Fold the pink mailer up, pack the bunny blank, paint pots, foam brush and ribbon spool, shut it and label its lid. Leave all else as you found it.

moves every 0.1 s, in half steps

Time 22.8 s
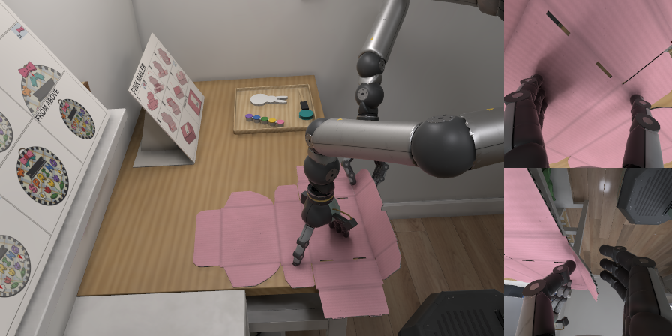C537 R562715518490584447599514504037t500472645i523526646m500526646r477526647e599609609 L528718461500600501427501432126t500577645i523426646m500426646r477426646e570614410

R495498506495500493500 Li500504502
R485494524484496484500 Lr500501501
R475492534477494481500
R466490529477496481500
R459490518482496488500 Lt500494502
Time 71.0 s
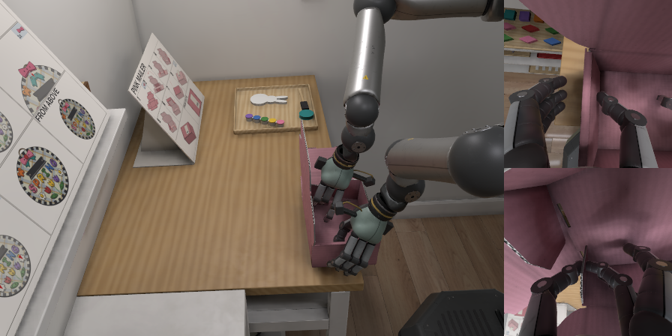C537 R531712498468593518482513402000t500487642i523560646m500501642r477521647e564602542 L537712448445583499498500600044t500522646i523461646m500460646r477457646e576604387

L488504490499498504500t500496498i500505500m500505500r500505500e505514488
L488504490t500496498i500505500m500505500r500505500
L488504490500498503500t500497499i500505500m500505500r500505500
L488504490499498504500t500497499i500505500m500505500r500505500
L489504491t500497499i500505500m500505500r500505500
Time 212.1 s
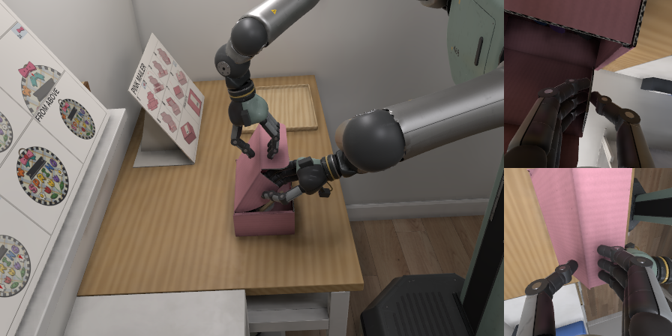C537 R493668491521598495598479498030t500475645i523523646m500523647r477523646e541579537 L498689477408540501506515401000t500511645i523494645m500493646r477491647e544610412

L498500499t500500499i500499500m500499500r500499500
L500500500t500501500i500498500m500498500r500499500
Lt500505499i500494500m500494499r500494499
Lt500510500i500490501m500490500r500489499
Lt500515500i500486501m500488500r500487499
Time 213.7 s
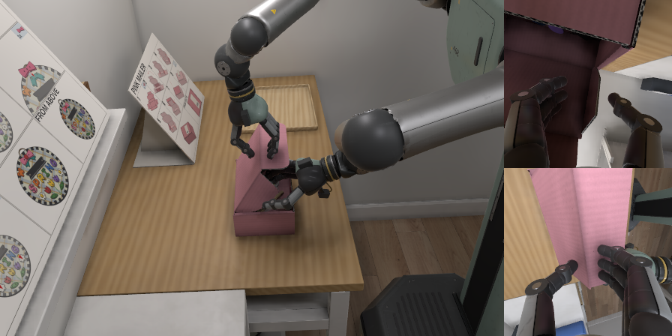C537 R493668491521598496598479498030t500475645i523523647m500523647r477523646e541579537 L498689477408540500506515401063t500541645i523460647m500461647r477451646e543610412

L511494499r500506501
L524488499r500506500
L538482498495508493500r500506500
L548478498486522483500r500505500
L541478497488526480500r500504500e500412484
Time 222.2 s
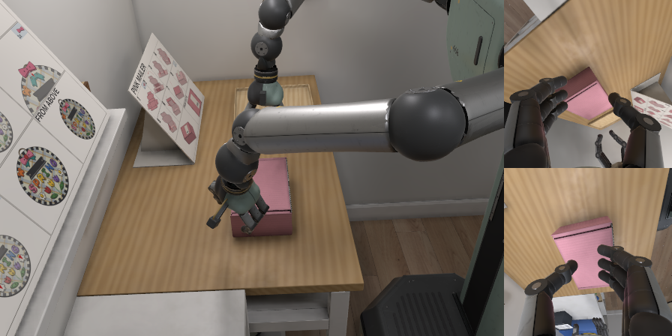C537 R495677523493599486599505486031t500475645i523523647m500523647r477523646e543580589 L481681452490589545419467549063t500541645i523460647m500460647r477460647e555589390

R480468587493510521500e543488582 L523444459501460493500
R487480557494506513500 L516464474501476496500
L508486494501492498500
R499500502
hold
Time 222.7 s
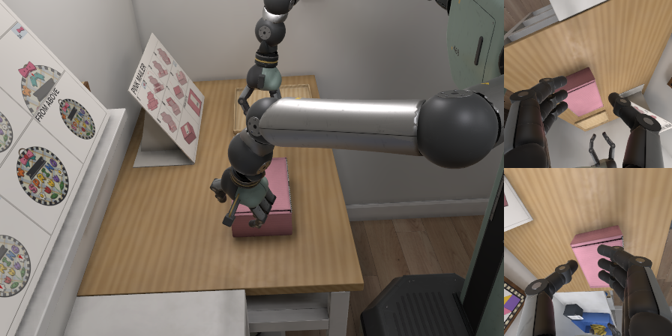C537 R491672536483597483597514481030t500475645i523523647m500523647r477523646e550578602 L483673446485589543410469531063t500541645i523460647m500460647r477460647e562587383

hold
L504498501
hold
R504498501
hold
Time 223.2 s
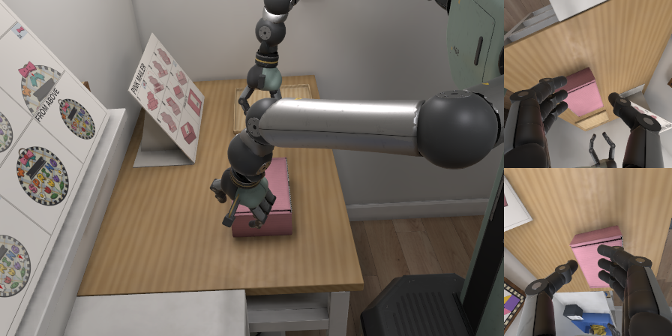C537 R492672536483597483597514481030t500475645i523523647m500523647r477523646e550578602 L484673446485589543410469532063t500541645i523460647m500460647r477460647e562587383

hold
hold
hold
L501498483502468494500t500497500i500503500m500503500r500503500
L500500466506436489500t500493500i500507500m500507500r500507500
L499500457509426486500t500490500i500510500m500510500r500510500
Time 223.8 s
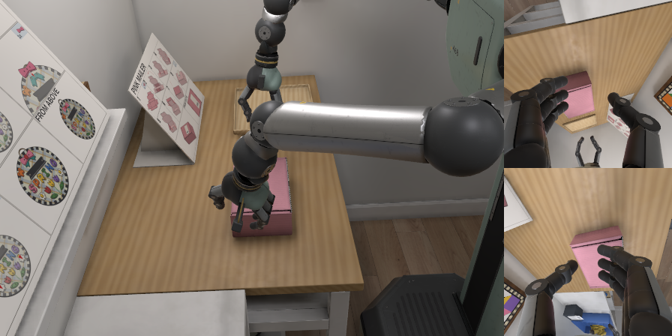C537 R492672536483597483597514481030t500475645i523523647m500523647r477523646e550578602 L483673442479589541404473509059t500540645i523463647m500463647r477462647e565589379

L499500457509424486500t500488500i500511500m500511500r500511500
L498502462507426488500t500496499i500502500m500502500r500502500
L496502463509426489500t500484495i500508498m500508498r500508498e512510489
L493502461513426490500t500497500i500502500m500502500r500503500e512508489
L493502458515428491500t500497500m500502500r500502500e512512489
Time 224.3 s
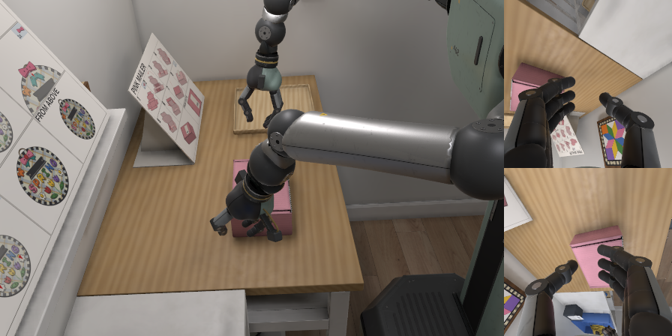C537 R492672536483597483597514481030t500475645i523523647m500523647r477523646e550578602 L481674432465589529417485447037t500527644i523472646m500473646r477472646e571593373

L490504458519430495500t500488497i500507499m500507499r500508499e517514486
L490506458525430498500t500501500i500501500m500501500r500501500
L486504457529432503500t500497500i500502500m500502500r500502500
L486506454530432504500t500506502i500499501m500498501r500498501
L484508453533432507500
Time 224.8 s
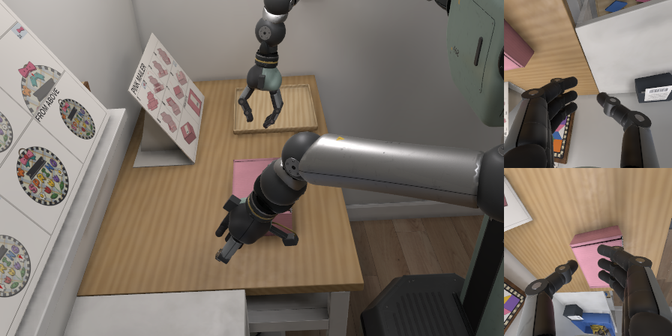C537 R492672535483597483597514481030t500475645i523523647m500523647r477523646e550578602 L477676419450584521468504405029t500523644i523476646m500476646r477476646e578598368

L480508455534432510500r500499500
L480510455535434511500
L477510455538436511500
L475514451541438513500e512520495
L473514452544442516500
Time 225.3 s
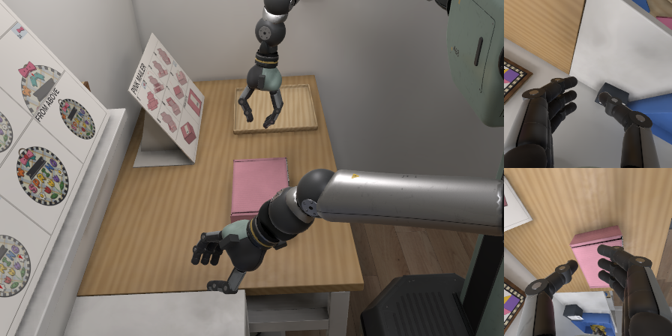C537 R492672535483597483597514481030t500475645i523523647m500523647r477523646e550578602 L470680405432573510532541414034t500526645i523475647m500475647r477475647e584605364

L467516449547444518500
L465520448549448519500
L464522450552450522500
L462524448551452524500
R503498503 L461528450545454524500
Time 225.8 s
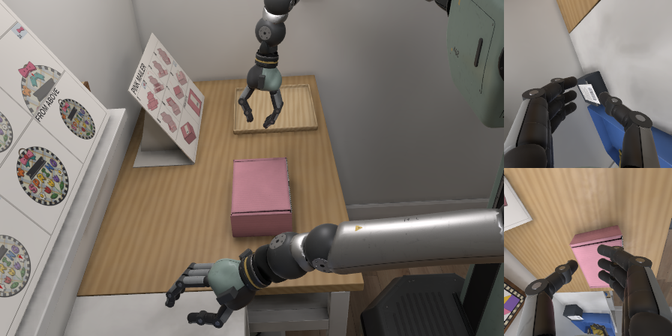C537 R492672535483597483597514481030t500475645i523523647m500523647r477523646e550578602 L460685391418557503552576461034t500526645i523475647m500475647r477475647e586614364

L458532450539452525500
L457538454532452524500
L459538458525458520500
L476524475513474513500e468532533
hold
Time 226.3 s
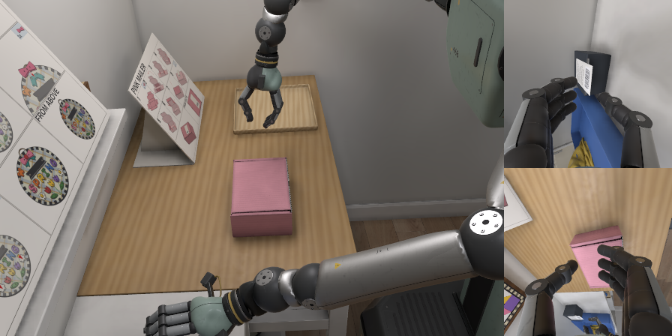C537 R492672536483597483597514481030t500475645i523523647m500523647r477523646e550578602 L449694377411542482541591508034t500526645i523475647m500475647r477475647e579627371

hold
hold
hold
hold
L497498503
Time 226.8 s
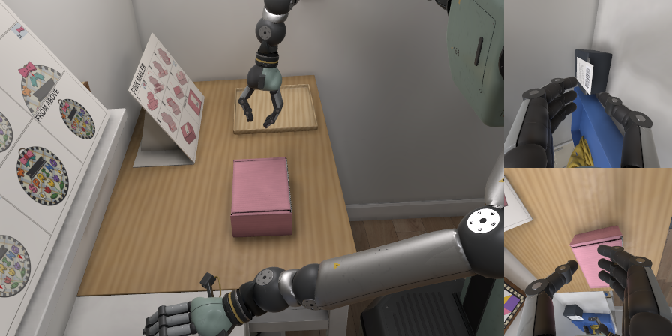C537 R492672536483597483597514481030t500475645i523523647m500523647r477523646e550578602 L449695377411541481540591509034t500526645i523475647m500475647r477475647e579627372

L496496505
hold
hold
L486516499499500514500t500499500i500501500m500501500
L472536493494500529500t500498500r500501500
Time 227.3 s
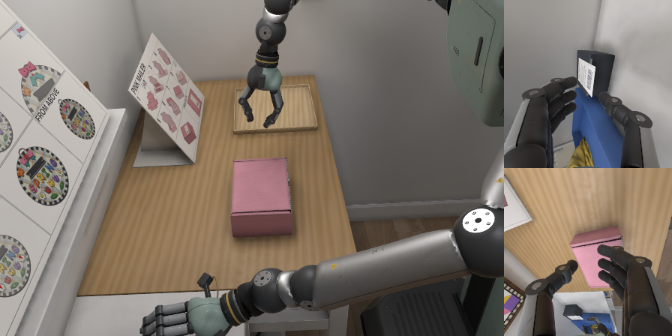C537 R492672536483597483597514481030t500475645i523523647m500523647r477523646e550578602 L446696377409537481536593508034t500526645i523475647m500475647r477475647e577629374

L468542492493500531500t500494498i500503499m500503499r500503499
L467532493494500526500t500499500i500501500m500501500r500501500
L468520495495500522500t500495499i500503500m500503500r500503500
L473510496496500515500t500501501i500500501m500500501r500500501
L481504498498500509500
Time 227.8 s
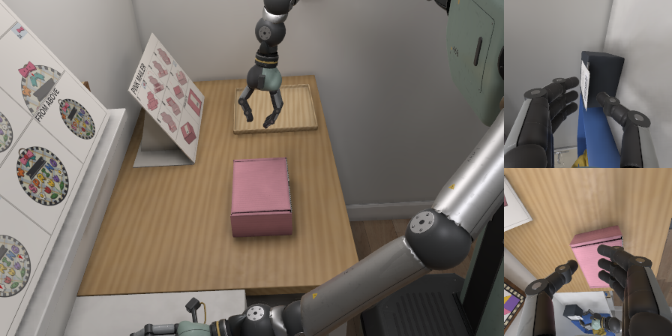C537 R492672535483597483597514481030t500475645i523523647m500523647r477523646e550578602 L437704374404517480516599504028t500523644i523478646m500477646r477477646e567646394

L488498498i500499500
L489494501500500503500
L477478502497500503500t500501500
L479478501497500503500e471518580
L498504499e475520583
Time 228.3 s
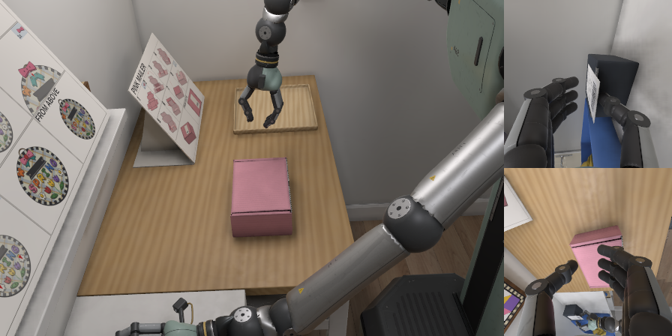C537 R492672535483597483597514481030t500475645i523523647m500523647r477523646e550578602 L430701374403512480512599502030t500524645i523477647m500477647r477477647e561649407

L520526498e485516563
hold
L508494499502498501500
hold
hold
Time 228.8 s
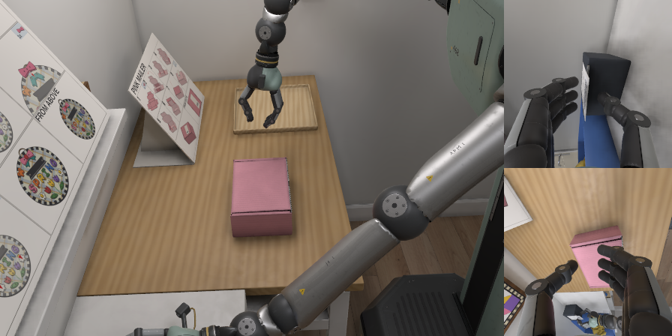C537 R492672536483597483597514481030t500475645i523523647m500523647r477523646e550578602 L432705373403512480512599503030t500524645i523477647m500477647r477477647e560651415

hold
hold
Lt500484499i500507500m500512500r500507500
Lt500473491m500518494
Lt500473490m500518494
Lt500476488m500518492
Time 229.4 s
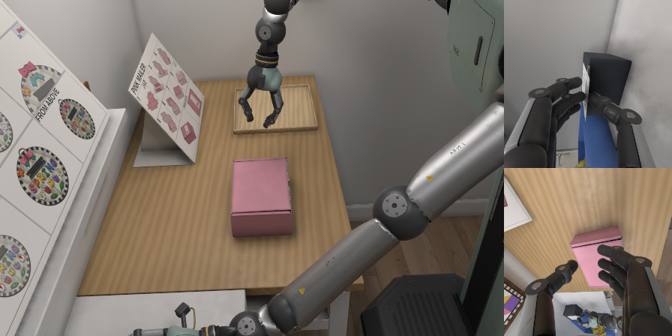C537 R492672536483597483597514481030t500475645i523523647m500523647r477523646e550578602 L432704373403512480512599503000t500506641i523483647m500490644r477482647e559651414

Lt500481489m500517491
Lt500477485m500517491
Lt500477485
Lm500519490
Lt500482487m500522489
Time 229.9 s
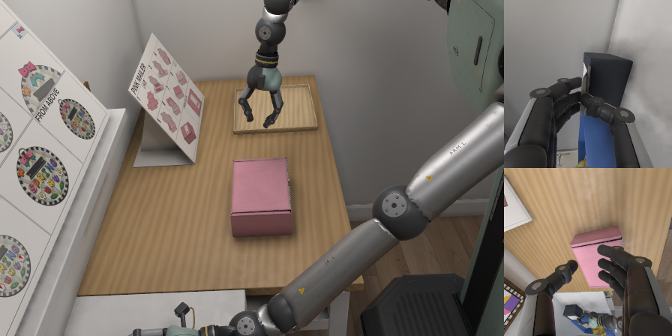C537 R492672536483597483597514481030t500475645i523523647m500523647r477523646e550578602 L431704373403512480512599503000t500497638i523484647m500486645r477483647e559651414

Lt500484488m500524489
hold
hold
L496468505497500500500
L499460507e521486427
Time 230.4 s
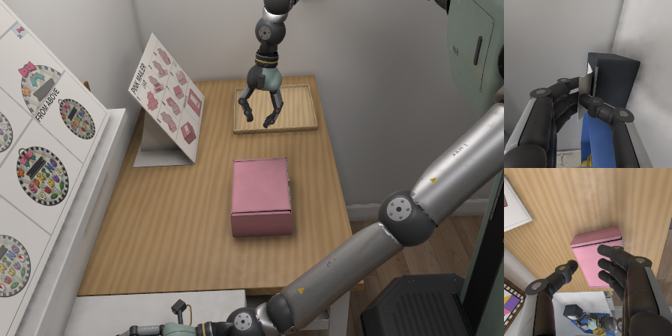C537 R492672536483597483597514481030t500475645i523523647m500523647r477523646e550578602 L430702373403512479511599502000t500496637i523484647m500486645r477483647e561651410

L528492507e524478424
L543502507503500500500e530476426
L543486504
L541468510500502500500
L545466511
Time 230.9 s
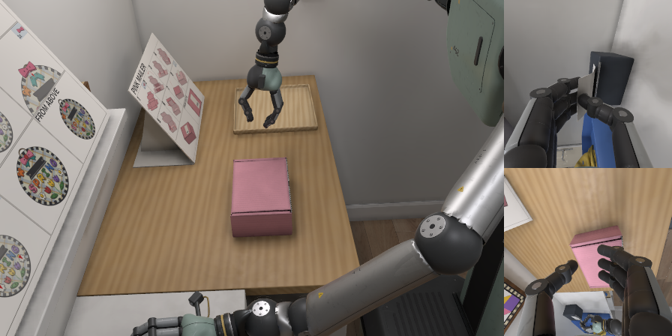C537 R492672536483597483597514481030t500475645i523523647m500523647r477523646e550578602 L441697375403513479512599503000t500494636i523484647m500485645r477483647e571643388

L548462514
L550462518
L551460526
L555456537
R498498499 L555458553e525472469
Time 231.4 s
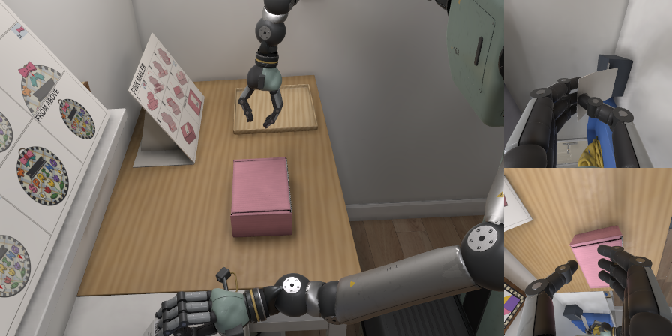C537 R492672535483597483597514481030t500475645i523523647m500523647r477523646e550578602 L455687382403513479512599503000t500494636i523484647m500485645r477483647e583635373

R494498498503498500500 L555464569500502500500
R487498494506496499500 L550474588500504497500
R480498489506496499500 L544484604500504497500
R476498485506494499500 L544488617500504497500e487516515
R476496485507494501500 L544490619500506497500e477516522
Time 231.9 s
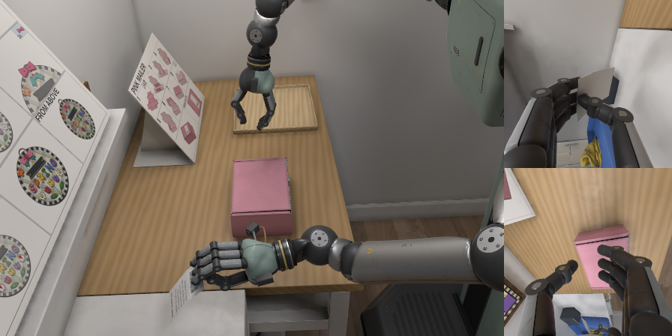C537 R487672533484598486598514485030t500475645i523523647m500523647r477523646e546577595 L466682406403515482515599503000t500494636i523484647m500485645r477483647e585634371

R476496485507494501500 L543492624500506497500e473524530
R476496485507494501500 L543492621501506496500e468532539
R476496485507494501500 L544492622501506496500e465536546
R476496485508494499500 L544492619500504497500e460542558
R476496485507494498500 L546494623500504497500e457548571
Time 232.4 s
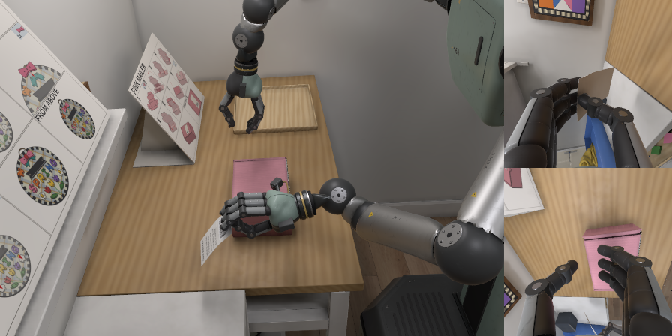C537 R480671528485599493599514492030t500475645i523523647m500523647r477523646e542576583 L478680439403520488520598502000t500494636i523484647m500485645r477483647e577642382

R476496485506494499500 L544492619500504497500e469560578
R477496487507494501500 L544492619500506497500e496584587
R477496487507494501500 L544492619500506497500e520600599
R480496486507496501500 L541494611500504497500e530596605
R483496489504496501500 L537496609500504497500e538586611
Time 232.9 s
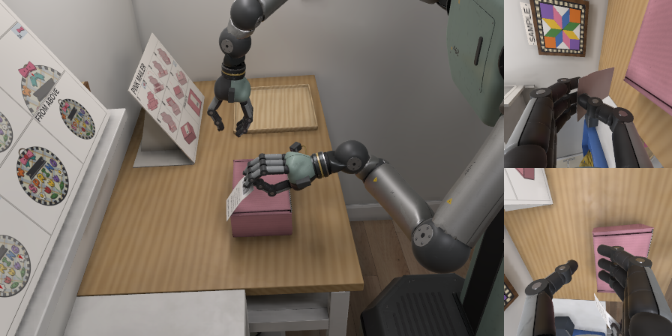C537 R473671524486599499599514499030t500475645i523523647m500523647r477523646e539576570 L490679475403524494524597502000t500494636i523484647m500485645r477483647e577664406

R488498493503496500500 L528498601500504497500e543572608
R491498495503498500500 L522498590500504497500e547558603
L518500585500504497500e546546598
R500498497502498501500 L513504578e543534590
L512504577501504498500e541526586
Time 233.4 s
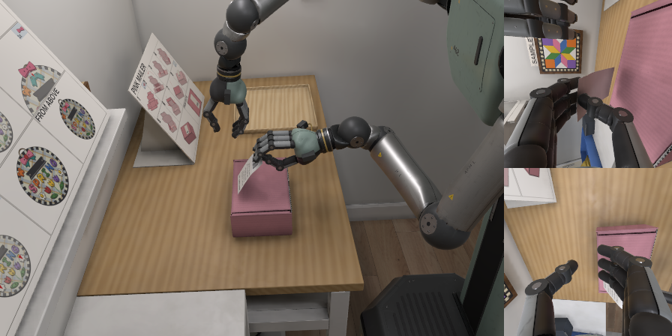C537 R470671523486599500599514501030t500475645i523523647m500523647r477523646e538577565 L495680499404527496527596501000t500494636i523484647m500485645r477483647e589680434

R503498500 L511504569500504497500e539518576
L508502540e523508545
L504500514e507502514
hold
hold
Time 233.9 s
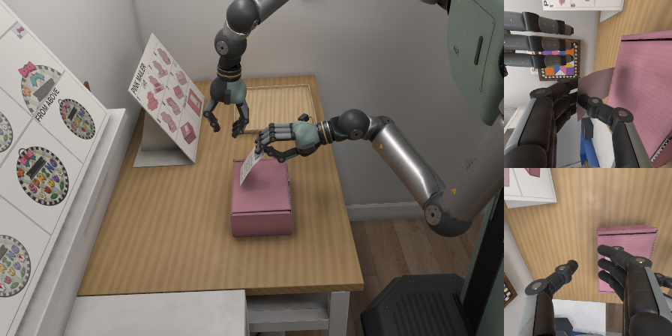C537 R471671523486599500599514501030t500475645i523523647m500523647r477523646e538577565 L495680507404528498528596500000t500494636i523484647m500485645r477483647e595682446

hold
hold
R503498500 L504498498
R501498498 L505498497
hold
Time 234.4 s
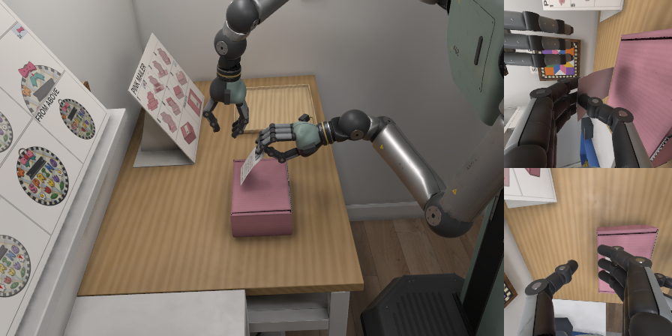C537 R470671523486599500599514501030t500475645i523523647m500523647r477523646e538577565 L496680506404528498528596500000t500494636i523484647m500485645r477483647e595682445

hold
hold
R498510483 L503510505e514504509
R495520465 L505522512e532510518
R497526459 L512528510e540512520
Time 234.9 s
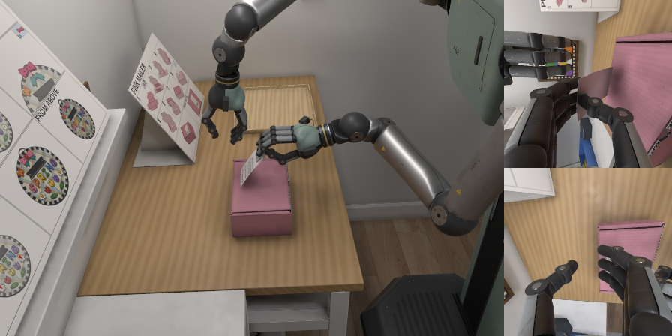C537 R469674518487599500599513501030t500475645i523523647m500523647r477523646e538579561 L496684508404528498528596500000t500494636i523484647m500485645r477483647e598683447

R502526463 L517528504501500498500e543510514
R508530468 L523530501e535508505
R510530472 L526530500
R510532472 L523530501
R510532475 L521530499500500497500
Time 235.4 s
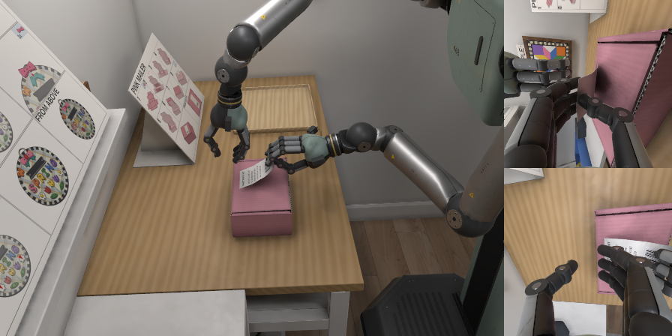C537 R471683510486599500599514501030t500475645i523523647m500523647r477523646e536585553 L502692508404529498529596501000t500494636i523484647m500485645r477483647e607686448

R509530479 L520528498
R512528482 L518526500
R513526485 L517524501500500497500
R511526486 L516524500
R506516492 L510514500
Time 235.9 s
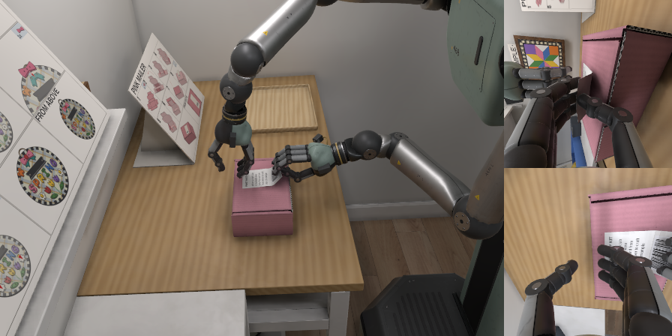C537 R473691505486599500599514501030t500475645i523523647m500523647r477523646e536591550 L506699509405531498531595501000t500493636i523484647m500484646r477483647e611686447

hold
hold
hold
hold
R503498500 L497498497501500496500
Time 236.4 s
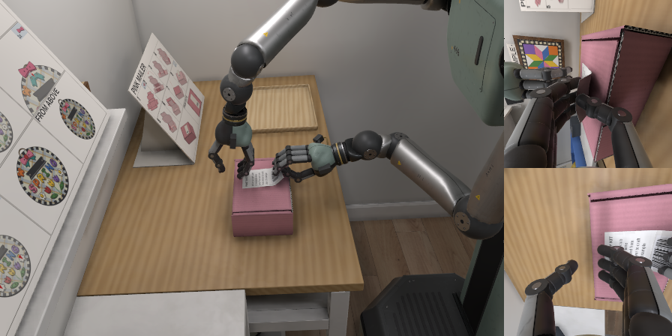C537 R473691505486599500599514501030t500475645i523523647m500523647r477523646e536591550 L506699509405532498532595501000t500492635i523484647m500484646r477483647e611686447

L493494496500500490500
L489492494500500487500
L488492495500500487500
L493492496499500492500
hold
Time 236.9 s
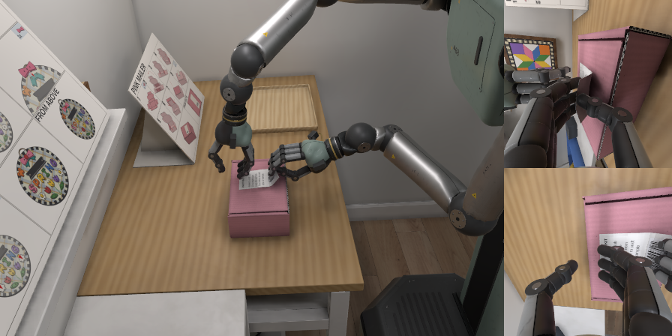C537 R473691505486599500599514501030t500475645i523523647m500523647r477523646e536591550 L504698508409541498541591501000t500493636i523484647m500484646r477483647e609686449

hold
hold
R498478506 L501486498501500508500
R491460514 L500474500500500516500e492500488
R490452518 L497470500500500516500e488498490
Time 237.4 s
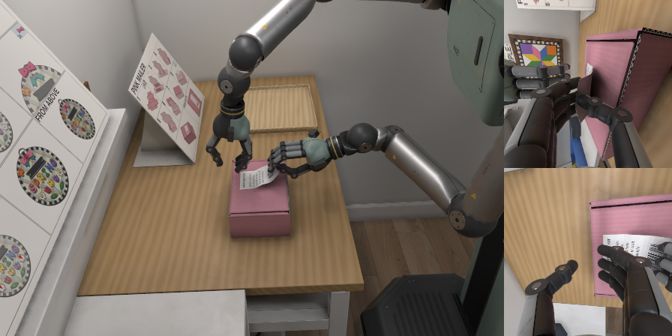C537 R472686507486599500599514501030t500475645i523523647m500523647r477523646e536589551 L503694508406535498534594501000t500492635i523484647m500484646r477483647e609686448

R492456522 L493468499500500513500
R493458528 L484466500500500510500
R494462529 L480464502499500507500
R494464529 L479464501
R496468527 L480464499500500503500
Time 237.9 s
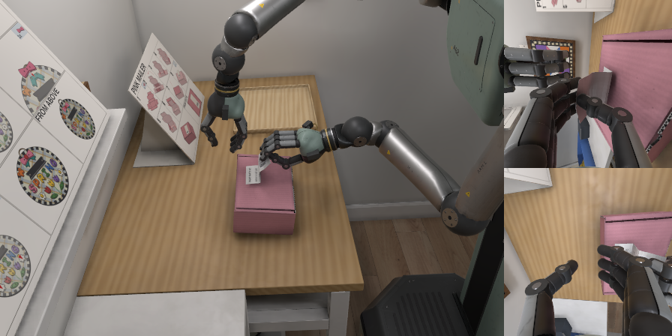C537 R469675515486599500599514501030t500475645i523523647m500523647r477523646e537582556 L498685508404528498528596501000t500492635i523484647m500484646r477483647e605685449

R499478517 L487464497
R499488507 L494470498
L498480499
L500492500
hold
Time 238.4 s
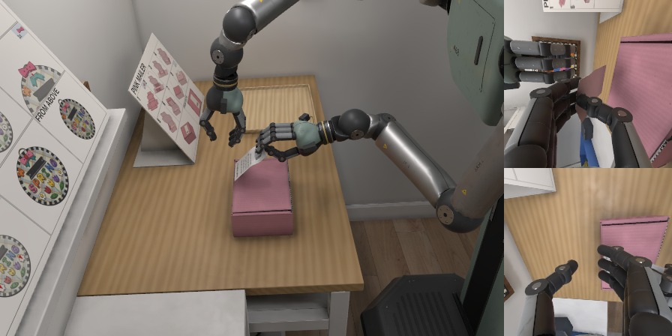C537 R469673516486599500599514501030t500475645i523523647m500523647r477523646e537580558 L496680507404528498528596501000t500492635i523484647m500484646r477483647e603684450

hold
hold
L507510501
R506502499 L512524502
R507508498 L509528502e502502491
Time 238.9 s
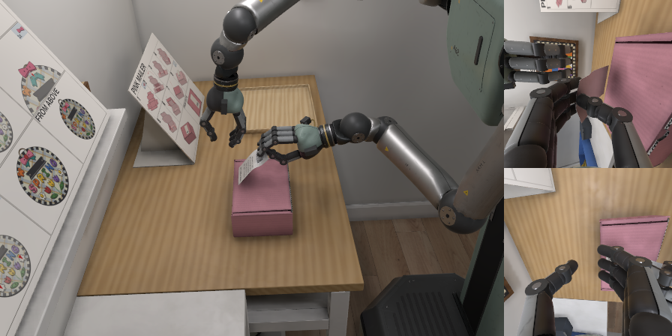C537 R469674516486599500599514501030t500475645i523523647m500523647r477523646e537580558 L497684508404528498528596501000t500492635i523484647m500484646r477483647e604685450

R509514495 L507528501501500498500
R511522483 L508526499499500494500
R510528475 L513526497500500490500
R509532471 L514524499502500488500
R510534472 L516524500500500490500
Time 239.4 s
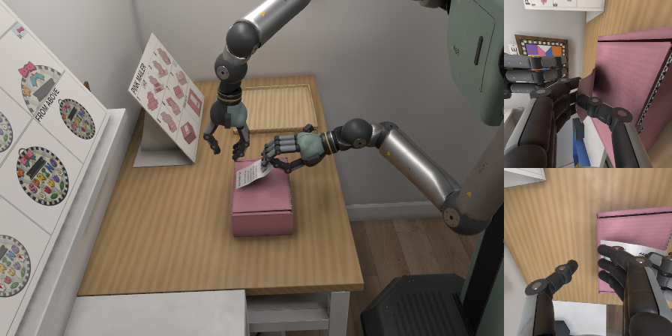C537 R471682511486599500599514501030t500475645i523523647m500523647r477523646e537585555 L500691508406535498535594501000t500492635i523484647m500484646r477483647e606685449

R510534475 L513522500499500489500
R512534479 L513520500500500487500
R511532480 L513520500500500487500
R511530483 L511520499500500487500
R508518491 L506512499
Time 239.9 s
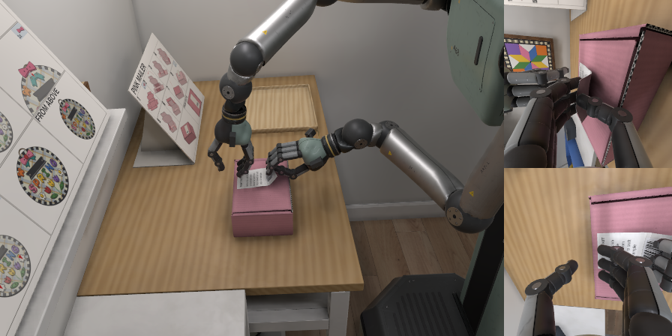C537 R473691505487599500599513501030t500475645i523523647m500523647r477523646e536591550 L502698508411545498545589501000t500492635i523484647m500484646r477483647e608685451

L503502500500500497500
hold
hold
R504510501
R507520501
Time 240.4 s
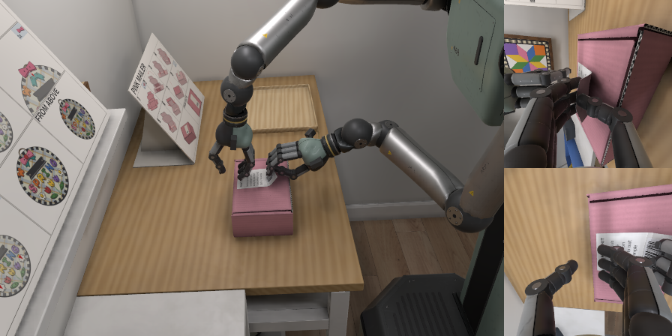C537 R473692505486599500599514501030t500475645i523523647m500523647r477523646e536592550 L502698508411546498546589501000t500492635i523484647m500484646r477483647e608685452

R507522501
R506520499
R504520501
R503516500 L503498500
R502510501 L508498499
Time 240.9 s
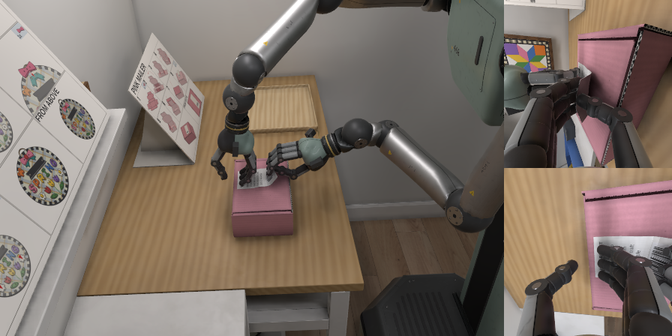C537 R474697506486599500599514501030t500475645i523523646m500522646r477523646e536595550 L503698508411545498545589501000t500492635i523484647m500484646r477483647e608685452

R504508501 L514498499
R514508501
R526510500r500501501e499494514
R533508501
R536508501m500504502r500504502
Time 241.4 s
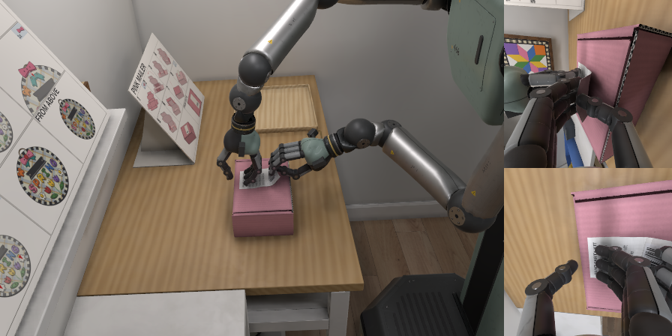C537 R479698506486599500599514501026t500475645i523519646m500519645r477519645e535593553 L504698508411545498545589501000t500492635i523484647m500484646r477483647e609685451

R526508500i500505502m500505502r500506502 L503498500
Ri500506502m500507502
Ri500507502m500508502r500508503
hold
Ri500508502m500509502r500509503 Lt500491493m500520491
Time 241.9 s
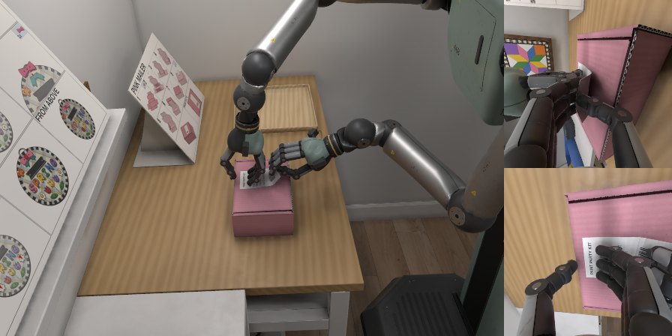C537 R480697506486599500599514501028t500475645i523520646m500520646r477519646e535593555 L504698508411545498545589501000t500492635i523484647m500483646r477483647e609685451

Ri500508502r500510503 L500496500t500497498m500507498
Ri500508502m500509503 L500494500t500501500m500500501
Ri500508502r500511503 L503492500i500499500m500499500r500499500
Ri500508502 L503492500t500501500i500498500r500498500
Rm500508502r500511502 L503494500t500501500m500499499e490502500
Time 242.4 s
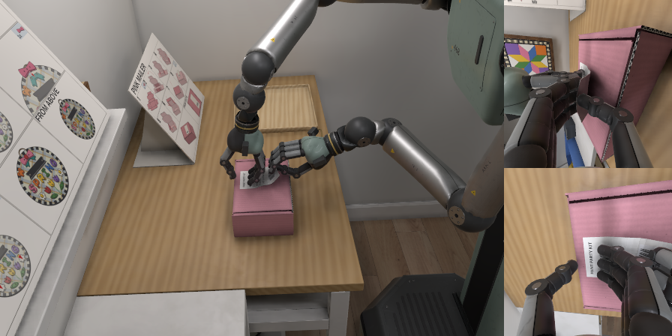C537 R480697506486599500599514501029t500475645i523523646m500522646r477521647e535593555 L504696508411545498545589501000t500493635i523483647m500481647r477482647e609685452

Rr500511502 L500492500t500503500i500496500m500498499r500496500e492502501
Rm500509502r500511502 L500492500t500515504i500493500m500494499r500494500e502500507
Rr500511502 L504494501t500529508i500491500m500491500r500491500e511500512
R510512500i500506502 L514496501t500538508i500490500m500490501r500491500e520502511
L524498499t500537505i500494499m500494500r500494499e528504510
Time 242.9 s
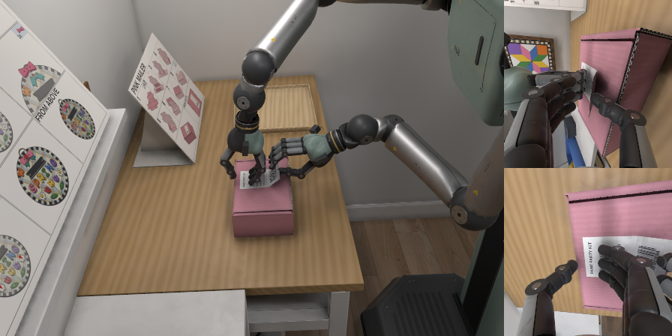C537 R480697506486599500599514501030t500475645i523524647m500523647r477523647e535593555 L506695508411545498545589501021t500512641i523474647m500473647r477474647e611686453

L528502500t500533503i500498500m500498500r500498499e540504512
L534504497t500524501i500501500m500501500r500501500e548502514
Ri500501501m500504502 L546506488t500521501i500502500m500502500r500502500e553504502
Ri500497500m500500501r500502501 L557502477i500503500m500503500r500503500e560506493
Ri500495500m500497501r500499501 L565494463t500518502m500503500e582502492
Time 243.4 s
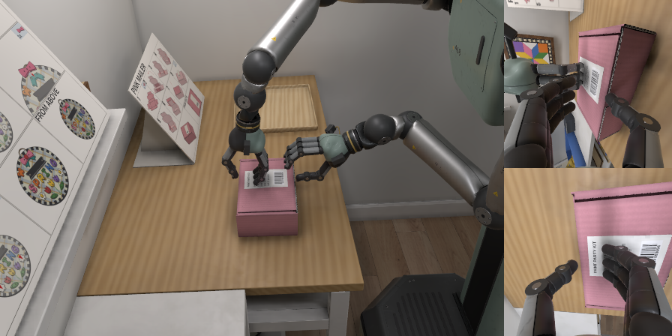C537 R481697505488599500599512501037t500475645i523529648m500530648r477531648e535593554 L517694505411545498545589501050t500541644i523474646m500473647r477474647e624687455

Ri500494499m500496500r500497500 L557482453t500503502e588496494
Rm500495500r500496500 L533484470t500487501e555496499
Ri500497499m500494500r500495500 L510496490t500483500
Rm500493500r500495500 Lt500486499
Rm500493500r500494500
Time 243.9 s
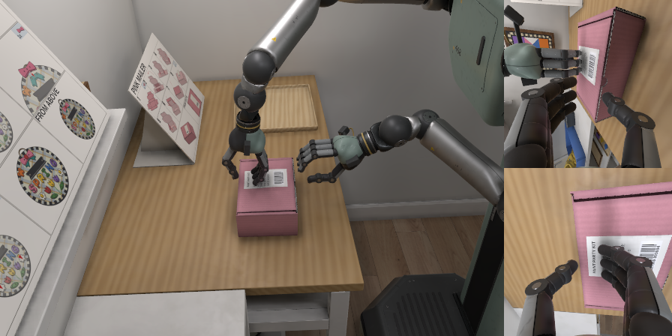C537 R482697505488599500599512502034t500475645i523524647m500527647r477528647e535593555 L523691500411545498545589501039t500531645i523475646m500475647r477474647e636686454

Rm500493499r500494500
Rr500494500
Rr500494501
Rm500499500r500495501 L498500499t500499500
Rm500502500
